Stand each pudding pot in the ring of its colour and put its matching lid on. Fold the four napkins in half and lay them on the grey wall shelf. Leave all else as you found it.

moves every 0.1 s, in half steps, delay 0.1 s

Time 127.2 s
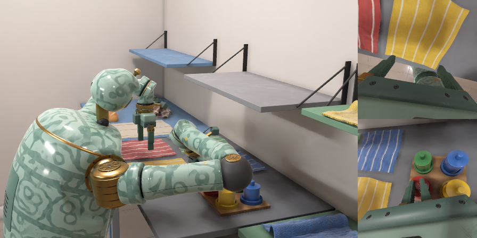C515 R535634579552575541562500421015e537598491 L469625623500600500539500408110e425581678

R498508500
R498508500
R498506500
R500498500500500500500
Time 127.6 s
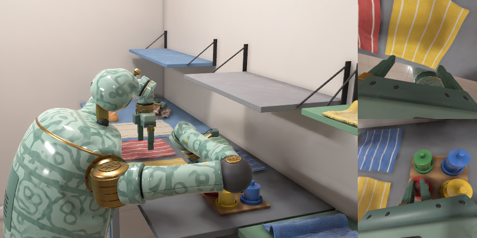C515 R535636579552575541562500421015e537598491 L469625623500600500539500408110e425581678

hold
hold
hold
hold
hold
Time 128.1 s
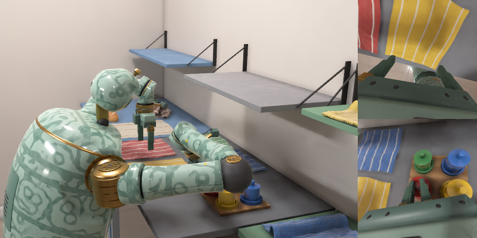C515 R535636579552575541562500421015e537598491 L469625623500600500539500408110e425581678

R498500500500500500525
hold
hold
hold
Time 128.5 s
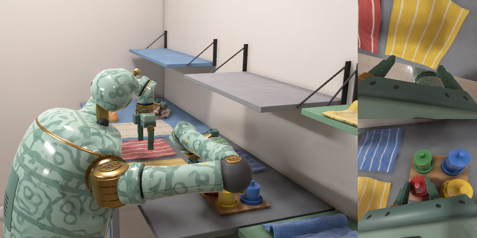C515 R535636579552575541562500421040e537599491 L469625623500600500539500408110e425581678

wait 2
R499494498498500501500 L500500498500502500500
R497490497498498501500 L500500498500504500500
R493484496 L503502497500508500500
R491478496 L506504493500512500495
R489474493500504502500 L508504492500514500500
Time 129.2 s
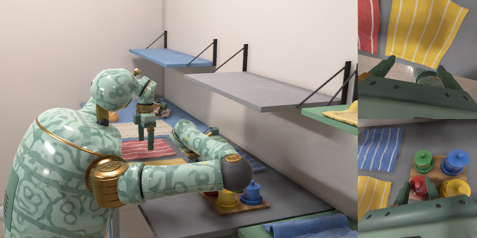C515 R534634579551576540562500422040e537597491 L470625623500600500536500407110e426581678

R487474493501506504500 L510504492500518498493
R485480492502512509500 L510506492500520498500
R484486490503518513503 L511508490500522500500
R482492488505522515500 L513508489500522500497
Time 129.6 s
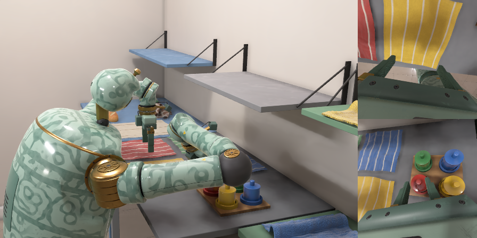C515 R532629577550577538558503419040e536594492 L472626621500600500524500403103e430582678

R483498486506526518500 L513506489500524500494
R482500488506528518500 L513506489500524500500
R482498488504528517500 L512508491500524500497
R482498488504528519500 L512508491498524500500
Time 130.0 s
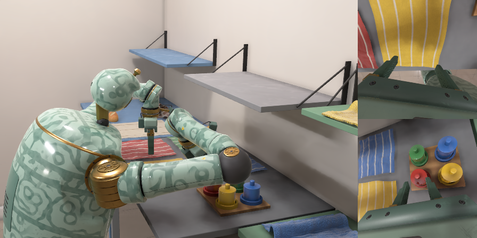C515 R528628575547582533541513410043e536593493 L475628619500600500507500400097e435584677

R482498488504528519503 L513508489499522498497
R483500486504528517500 L513508489500522498500
R483498486504528517500 L511506488500524500497
R483498486504530517500 L513506489500524500500
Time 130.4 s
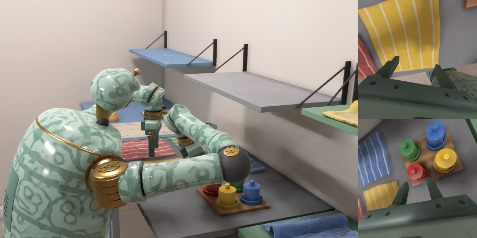C515 R525628572542587527519520404046e536594495 L478630617500600500489500401091e439586676

R482500488503530515500 L513508489500524500497
R482500488503530515500 L513508489500524500500
R482500488502530517500 L513508489500524500497
R485500486502532517503 L513508489500524500500
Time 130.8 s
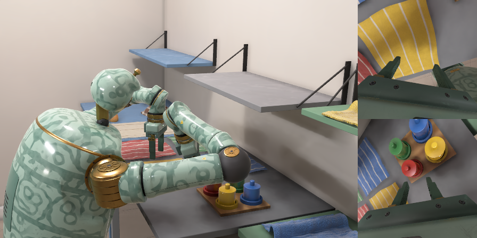C515 R521628569537591521495524403046e536594497 L481632615500600500471500404085e444588675

R484502488503530515500 L513508489500524498497
R486506489503530515500 L513508489500526498500
R488510489501530515500e502508500 L513508489500526500497
R492512490501532515500e500502500 L515508489500526500500
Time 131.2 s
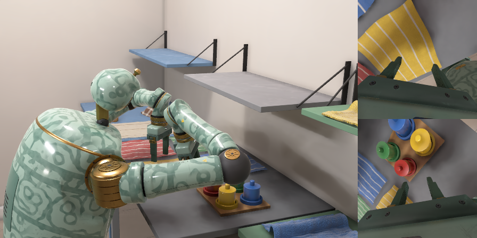C515 R518629567529594515470524408049e537597498 L484634612500600500454500411079e448591673

R492512492501532513500e500500498 L515508487498528500496
R492512492501530513500 L515508487498528500500
R492514492501530513503 L515510487500528500497
R492514490499532514500 L515510487500528498500e523524489
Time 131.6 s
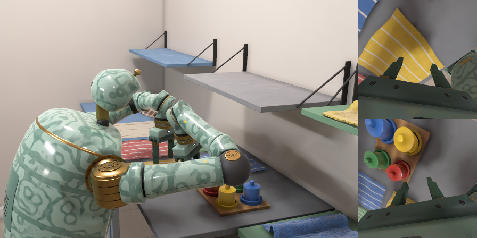C515 R516632565523597510447521418049e537597498 L487636610500600499437499423072e453595671

R492514490499532514500 L515508487500528498496e521524490
R492514492499532512500e500514498 L513508489500526500500e521522488
R492514492499532512500e501508494 L513508487500526500497
R492514492499532512500 L515510487500528500500
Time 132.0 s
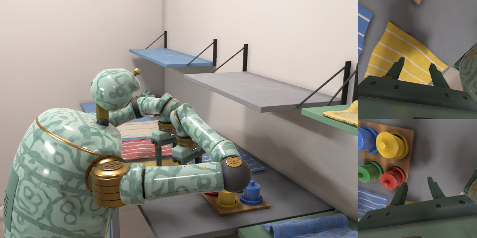C515 R515635563515599505427515433052e537602498 L491638607500600500422500437065e458599669

R492514490499532512503 L515510487500528498496
R492514490497530512500 L515508489500528498500
R492512492497530512500 L515508489500528500500
R493512494498528510500 L513508489500524500500
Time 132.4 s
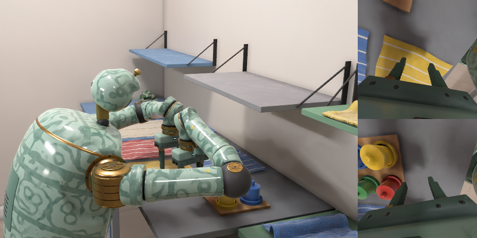C515 R513639561507600502412507452055e537605497 L494640605500600500411500455058e462603666

R495510495498524508500 L511506490500520498497
R495506495499518506500 L506504493500514498500
R497504495499512504500 L503502495500510500500
hold
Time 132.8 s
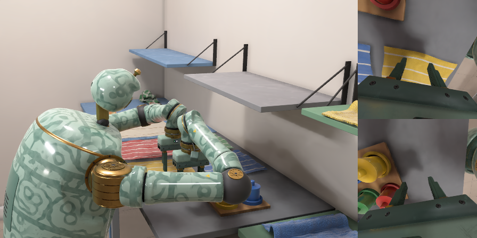C515 R512641560501600500405501469055e538609497 L497642603500600500405500469055e465606664

R498500500
hold
L500500500
B500501500
B500508500
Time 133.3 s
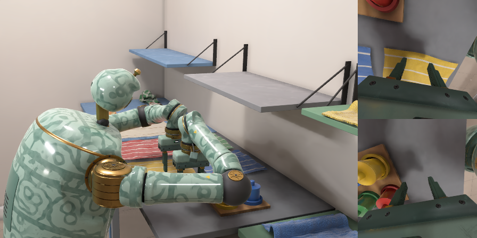C515 R512641560500600500404500471055e538610496 L497642603500600500404500471055e465606663

B500520500
B500535500
R497498503498500500500 B500547500
L497498503 B500556500
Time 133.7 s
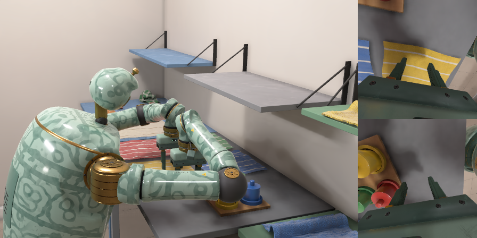C515 R509642567500600500404500471055e534610504 L494642610500600501404500471055e462606671

B500560501
B500560501
B500556500
B500548500
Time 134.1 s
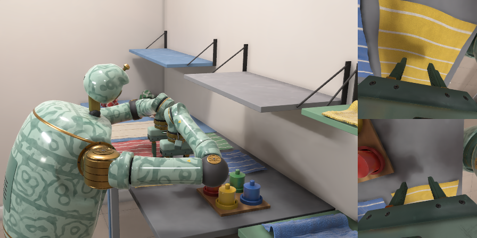C515 R499641591500600499404500471055e525610527 L484642633500600500404500471055e452606694

B500538500
B500525500
hold
hold
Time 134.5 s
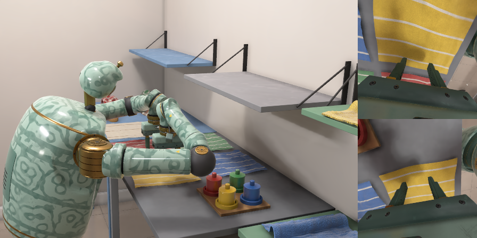C515 R492641606500600499404500471055e518610543 L477642649500600500404500471055e445606709

hold
hold
hold
hold
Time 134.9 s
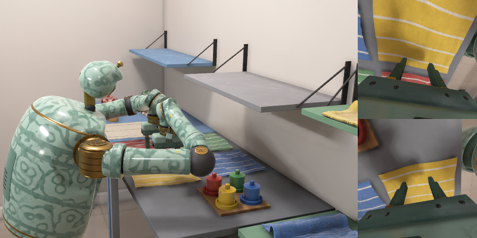C515 R493641606500600499404500471055e518610543 L478642649500600500404500471055e445606709

hold
E506505
E519516
E530526
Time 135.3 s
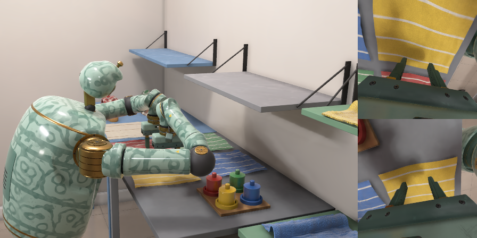C515 R492641606500600499404500471055e518610543 L477642649500600500404500471055e445606709

E528524
hold
hold
hold
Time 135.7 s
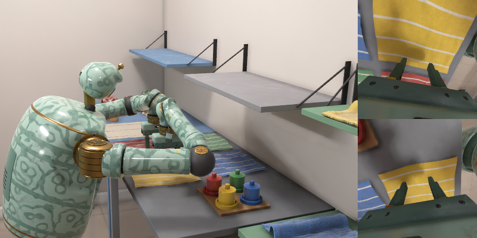C515 R492641606500600499404500471055e518610543 L477642649500600500404500471055e445606709

hold
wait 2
R498502499 L500502500
R498508499502502501500 L499508502
R498516499 L499514504
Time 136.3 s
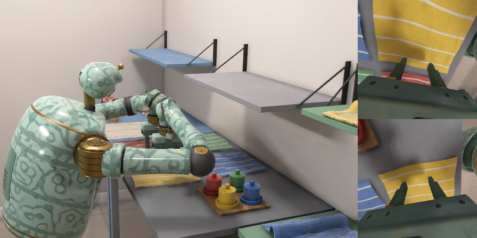C515 R492642606500600499404500471055e518610543 L478642649500600500404500471055e445607709

R500520500 L499520504
R497526501 L500526504
R497530501 L501528504
R497526501 L500526504
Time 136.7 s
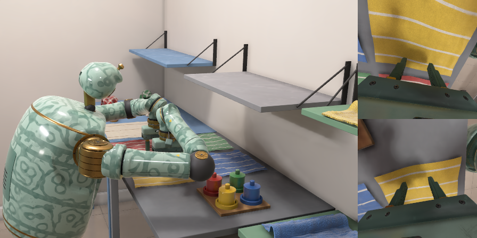C515 R492647606500600500404500471055e518614542 L478647650500600500404500471055e445610710

R498522499 L499522504
R500518500 L499518502
R500514500 L498514499
R500508500 L498508499
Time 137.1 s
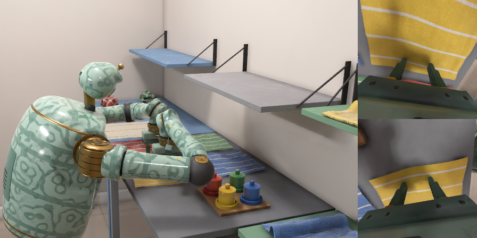C515 R492652607500600500404500471055e517617542 L478652651500600500404500471055e444615711

R498504499 L498504499
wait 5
L498498499
hold
hold
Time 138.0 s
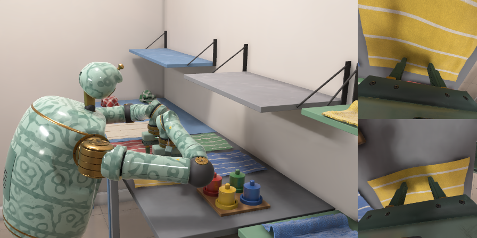C515 R492653607500600500404500471055e517618541 L478653651500600500404500471055e443616711

hold
R500502500 L498500499
R498504499 L498502499
R498504499 L500504500
R498504499 L500504500
R500504500 L498504499
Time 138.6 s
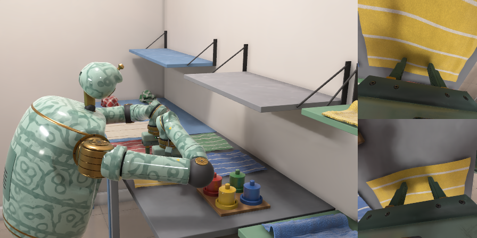C515 R492654606500600500404500471055e517619541 L478654651500600500404500471055e443616711

R500504500 L498506499
R500504500
R498504499 L500504500
R498504499 L500506500
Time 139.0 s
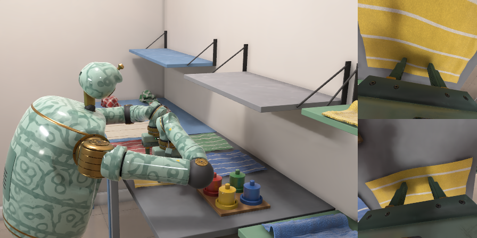C515 R492655607500600500404500471055e517619541 L478655651500600500404500471055e443617711

R498504499500500500492 L500504500500500500492
hold
R498504499
hold
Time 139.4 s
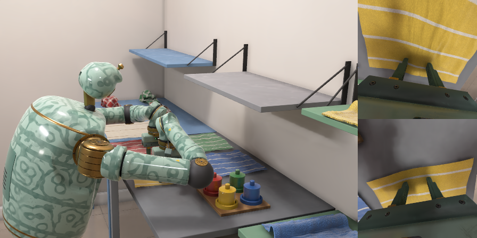C515 R492655607501600500404501471047e517619541 L478655651500600500404500471048e443617711

R498504499499500502496 L498504499500500500495
hold
R496504499499500502493 L498504499500500500493
hold
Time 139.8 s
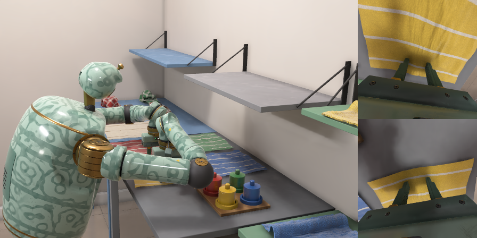C515 R493655607501600500404501472044e517619541 L478655651500600501404500471043e443617711

R496504499499498502494 L500504500500500500495
hold
R498504499499500502494 L500504500500500500493
hold
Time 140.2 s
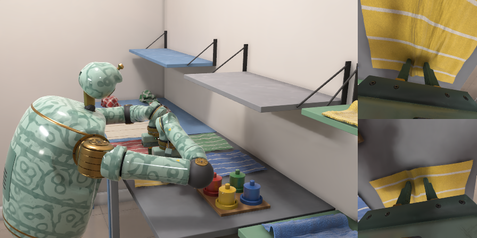C515 R492655607501600500404501471032e517619541 L478655651500600501404500471032e443617711

R496504499499500502494 L498504499499500502495
hold
R496504499499500502494 L498504499500500500493
hold
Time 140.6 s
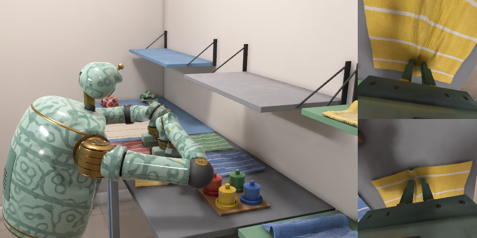C515 R493655607501600500404501471021e517619541 L478655651500600500404500471021e443617711

R497504497499500502495 L498504499500500500495
hold
R498506499499500502496 L498506499499500502496
hold
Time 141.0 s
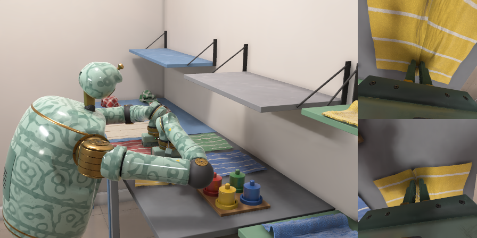C515 R492655607500600500404501471011e517619541 L478655651500600500404501471011e443617711

R496504499499500502495 L498504499
hold
hold
hold
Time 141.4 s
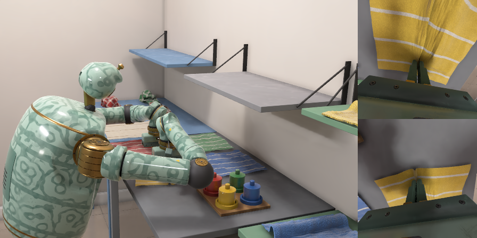C515 R492655607500600500404500471002e517619541 L478655651500600500404500471005e443617711

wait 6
L498506499
hold
L498504499
hold
R496506499
hold
R496504499
hold
hold
hold
hold
hold
L498506499
hold
R498506499 L498504499
hold
hold
R496504499500500500500
hold
L498506499
